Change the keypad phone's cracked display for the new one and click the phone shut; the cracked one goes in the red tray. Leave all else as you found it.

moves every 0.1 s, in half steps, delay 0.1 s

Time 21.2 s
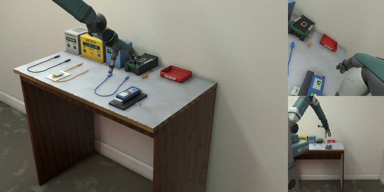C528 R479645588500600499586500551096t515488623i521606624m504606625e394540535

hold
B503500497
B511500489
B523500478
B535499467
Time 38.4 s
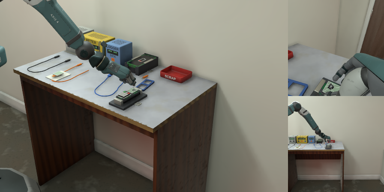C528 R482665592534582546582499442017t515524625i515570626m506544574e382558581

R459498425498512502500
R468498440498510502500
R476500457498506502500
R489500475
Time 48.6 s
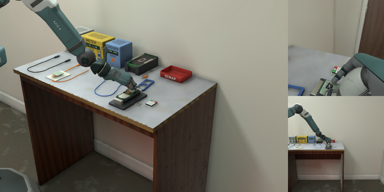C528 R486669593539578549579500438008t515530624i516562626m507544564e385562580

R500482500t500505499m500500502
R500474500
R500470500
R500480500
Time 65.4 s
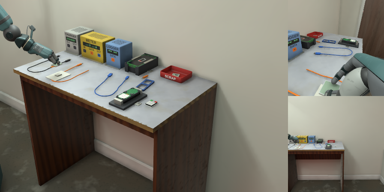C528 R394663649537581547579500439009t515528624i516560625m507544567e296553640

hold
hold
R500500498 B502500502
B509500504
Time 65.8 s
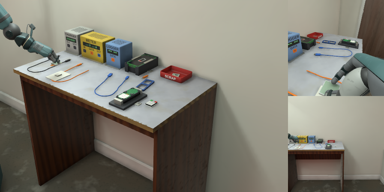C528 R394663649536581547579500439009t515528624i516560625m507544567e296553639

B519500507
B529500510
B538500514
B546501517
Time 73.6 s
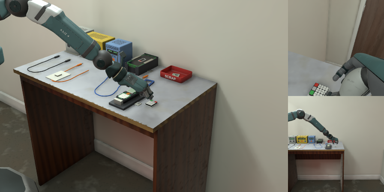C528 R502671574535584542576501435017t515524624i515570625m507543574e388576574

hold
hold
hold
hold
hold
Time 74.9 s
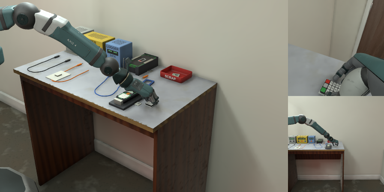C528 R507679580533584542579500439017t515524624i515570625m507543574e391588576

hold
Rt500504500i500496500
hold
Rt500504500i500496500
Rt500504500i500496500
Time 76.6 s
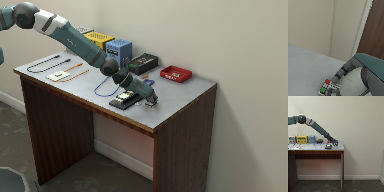C528 R507679580533584542579500439007t516531624i516562625m507544566e391588576

R500494500t500508498i501492498m500501498
R500492500t500504499i500495499
R500490500t500503499i500497499
R500488500m500500501
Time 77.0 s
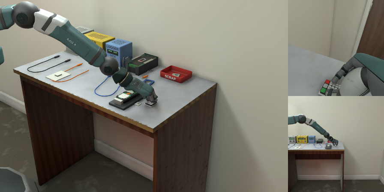C528 R507678580533584542579500439008t516531624i515562625m507545563e391587576

R500480500
R498468500
R486450502
R470436502
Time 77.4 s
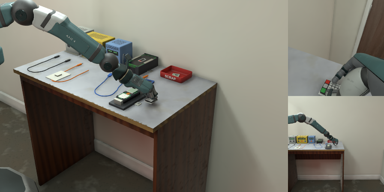C528 R506672580533584542579500439008t516531624i515562625m507544564e389580576

R436452507
R409480510t500504499i501496499m500500501
R401496511t500505499i501495499
R409502510500500500500t500506498i501493498m500500499
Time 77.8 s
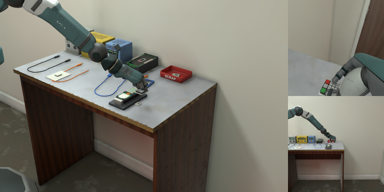C528 R494664581534584543579499439008t515531624i515562625m507544564e384566577

R435512509t501508498i501492498
R463520507500500502500t501509498i501491498
R484516504t501508498i501492498m500501499
Rt500504499i500496499
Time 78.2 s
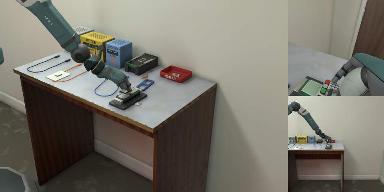C528 R479666583534584543579499439007t515531624i516562625m507544563e379558577

Rt500503499i500497499m500500501
R500500500
R500502500500500498500
R498510500501502490500m500500501
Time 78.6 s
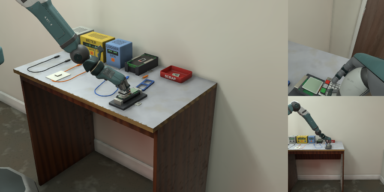C528 R479667583534584543579500439008t515531624i515562625m507545564e379558577

R498516500504504483500
R498514500502502488500
R498510500
R498504500500500502500
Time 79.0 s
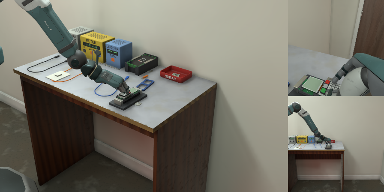C528 R479669583541580544578494438008t515531624i515562625m507545564e381560577

R496502503501500506500i501496499
R498502502501500508500
R500500500501500508500
R499500496501500506500
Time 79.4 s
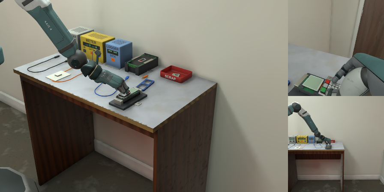C528 R478670583538581544578498438007t516532623i516563625m507545564e380560577

R499502492499500504500i500496499
hold
R500500498
R500500500
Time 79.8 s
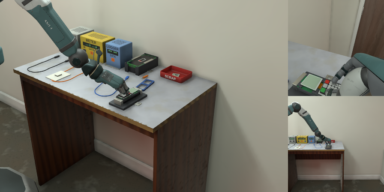C528 R478670583536583544578499438008t516531624i515562625m507545565e380560577

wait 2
Rt500502500m499500501
R500498500t500499500i500501500m499501503
Rt500497500i500504500m500499506
Rt500496501i500505501m500499504
Rm500500503
R500498500m500500502
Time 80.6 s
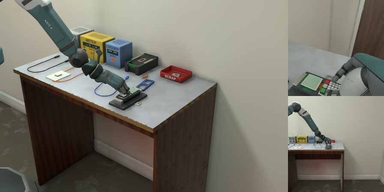C528 R478670583536583544578499438012t516528624i516567626m506544569e380560577

R502488502t500499500m500500502
R503480506t500495500i500504500m500500502
R514480526500496500500t500491500i500509500m500500502
R527484551500492500500m500500502
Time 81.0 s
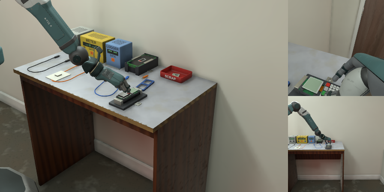C528 R479667584535582544578499438018t515524625i516570626m506544572e379558577

R540492571500488500500m500500502
R546496583500486500500
R548498586500486500500
R546502587500486502500
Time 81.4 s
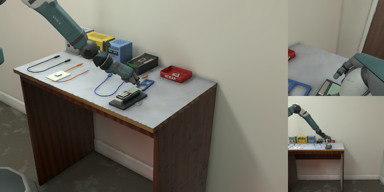C528 R489665602530583547584500447027t515518625i515576626m506544574e382564585

R541512579500488502500
R535522568500490500500
R522534541
R508538515
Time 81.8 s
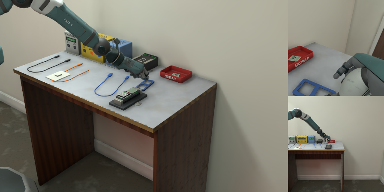C528 R496669615526583549588500453027t515518625i516576626m506544574e386572590

R500524502
hold
hold
hold
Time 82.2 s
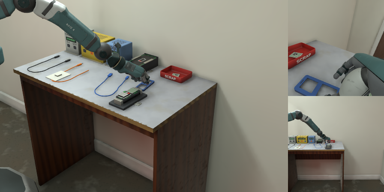C528 R496673616526583549588500453027t515518625i516576626m506544574e387577591

hold
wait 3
R508504515502500498500
R514512530506500497500
R515524534508500497500
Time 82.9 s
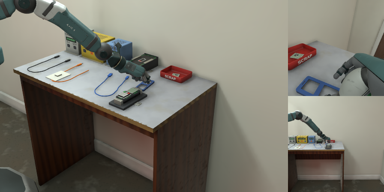C528 R498674619527582551588500453027t515518625i516576626m506544574e388579593

R514526530507500495500
R509522519
R501514508502500500500
hold
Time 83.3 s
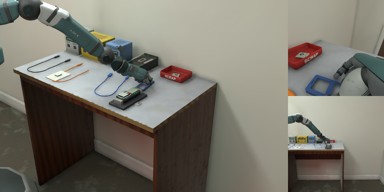C528 R500679624529580553588500452027t515518625i516576626m506544574e389585595

hold
R500500498t500508500i500492500
Rt500514500i500486500
Rt500504500i500494500
Rt500507499i500493498m500500499
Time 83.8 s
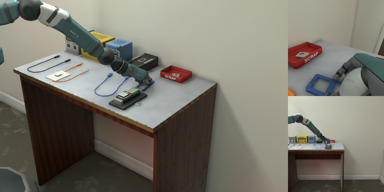C528 R500679624529580553588500452018t516524625i515570626m506544574e389585595

Rt500507498i501493497m500500497
Rt500507498i500494498
Rm500500497
Rm500500497
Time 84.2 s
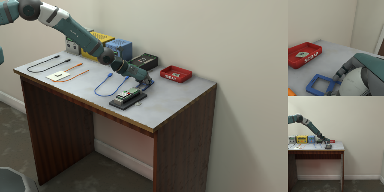C528 R500679624529580553588500452017t516524625i515570625m507544572e389585595

Rm500500497
Rm500500497
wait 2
R500498500
R500494500
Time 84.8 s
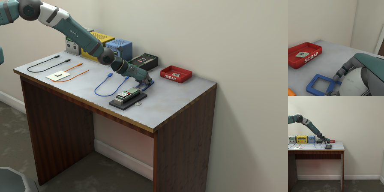C528 R500679624529580553588500452018t515524624i515570625m507544567e389585595

R500492500
R500492500
R500492498
R500488498
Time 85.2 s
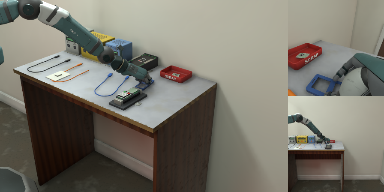C528 R500678624529580553588500452018t515524624i515570625m507544567e389584595

R500480500
R500468498
R494450489500502500500
R486436472
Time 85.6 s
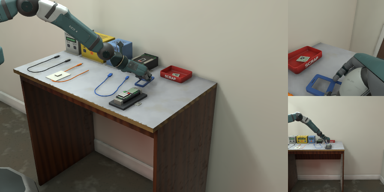C528 R500672623529580553588500452018t515524624i515570625m507544567e388581594

R472454443498506500500
R461478419498510502500
R455494405498512502500
R453500405496512503500t500508499i501492499m500500499
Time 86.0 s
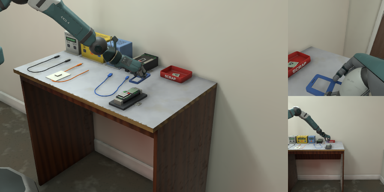C528 R492664607532580550584500446018t515524624i515570625m507544567e383566587

R455502409496512503500t500509498i501491498m500500498
R461502419498510502500t500510498i501490498m500500497
R472510439498508502500t500509498i501491498
R483516462t500507499i501494499
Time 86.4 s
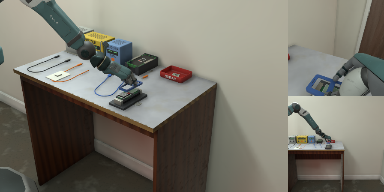C528 R484664591535581547580500440017t515524625i515569626m507544565e380560581

R494512483500502500500m500500501
Rm500500502
R500500498500500500500
R500500498
hold
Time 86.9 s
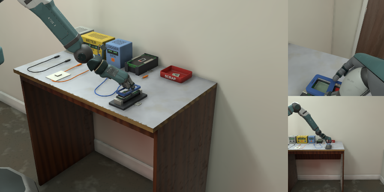C528 R483666588535582546579500439017t515525625i515570626m507544566e380560579

hold
R502508500499500508500
R504516501500500514500
R504516499
R502508500
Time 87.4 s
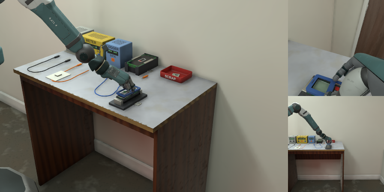C528 R483669588530584546579505439017t515525625i515570626m507544566e382562579

hold
R498502500
R496502501500500498500
R492502503499500496500
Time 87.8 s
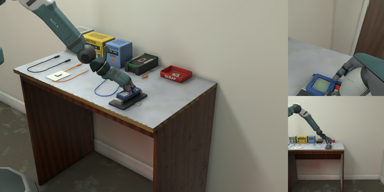C528 R483669588530584546579505439017t515525625i515570626m507544566e382562579

R492500499501500492500t501508498i501493498
R494500497499500492500t501507498
R495502495499500494500i501491498
R499502496t500505499i501493499
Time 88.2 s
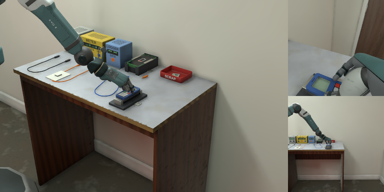C528 R482670588534582545579500439017t516525624i515570626m507544566e381562579

R504500499
R506500501m500500501
R502500502t499507499i500493499
Ri500494499
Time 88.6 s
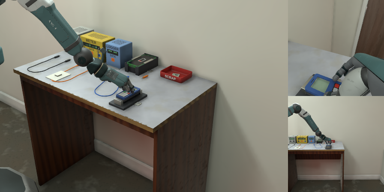C528 R482670588535582545579500439018t515524625i516569626m507544566e382562579

R498502500
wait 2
R500504500t500508498i501492498
R500508500t500509498i501491498m500500499
R500514500t500510498i501490498m500501498
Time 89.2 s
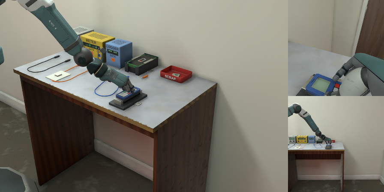C528 R482670588535582545579500439017t515524625i515569626m507544567e382562579

R500520500500500500500t500512497i501489497m500500497
R500524500t500513497i501488497m500501497
R500530500
R500532500
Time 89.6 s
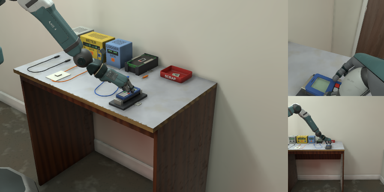C528 R482670588536581546579499439018t516524625i515569625m507545564e382563579

R500532500
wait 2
R500524500
R500514500
R500506500
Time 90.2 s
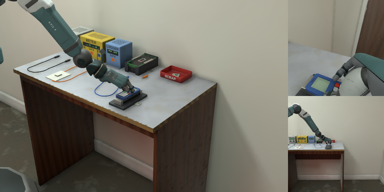C528 R482671588536581546579499439018t516524625i515569625m507545563e382563579

R500498500
R500494500
R500492500t500511498i501489498
R500492500t500510498i501490498
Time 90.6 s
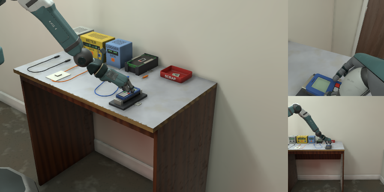C528 R482670588535582545579500439018t515524625i515570626m507545563e382562579

Rt501511498i502489498
R500494498t501512497i502488497
hold
Ri502488497
R500496498t501509498i502492498m500499502
R498498498t500502499i501499499m500498507
R498498500t500495500i500507500m500500508
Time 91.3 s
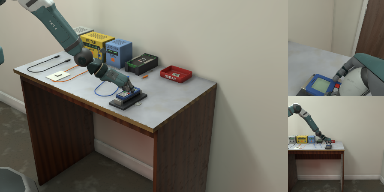C528 R482670588535582545579500439018t515523625i515568625m507545564e382562579

Rt500494500i500508500m500500506
Rt500494500m499500505
hold
Rt500499500
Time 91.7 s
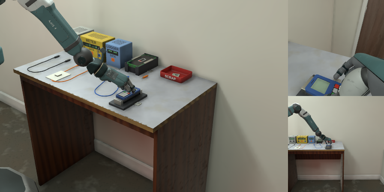C528 R482670587536582545579500439026t515518625i515576625m506544572e382562579

R500498500t500495500i500505500m500500501
R500490500t500486500i500514500
R498476500
R490454499
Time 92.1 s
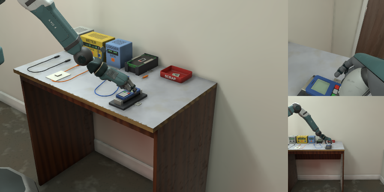C528 R482668588535582545579500439041t515509625i515586626m506544574e381561579

R480438499
R462432499
R445434497t500499500
R437438498
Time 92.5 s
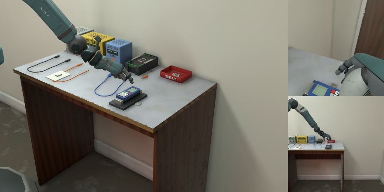C528 R475653587536582545579499439049t515503625i515590625m506544574e371548579

R437442498
R447454499
R462468499
R480484501
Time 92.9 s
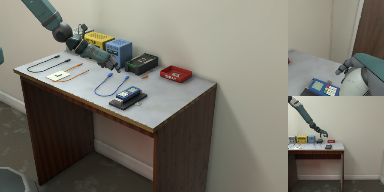C528 R463643587536582545579499439049t515503625i515590625m506544574e360537579

R494494501500500500500
hold
hold
hold
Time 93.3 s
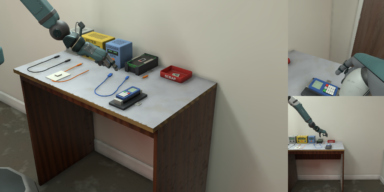C528 R462642587536582545579499439049t515503625i515590625m506544574e359536579

hold
R500500502
hold
hold
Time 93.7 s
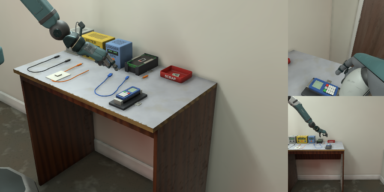C528 R462642587536582545579499439049t515503625i515590625m506544574e359536579

hold
hold
hold
hold
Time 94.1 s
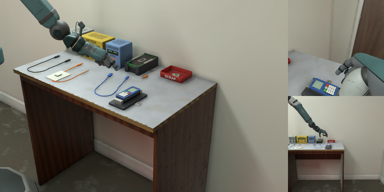C528 R462642587536582545579499439049t515503625i515590625m506544574e359536579

done
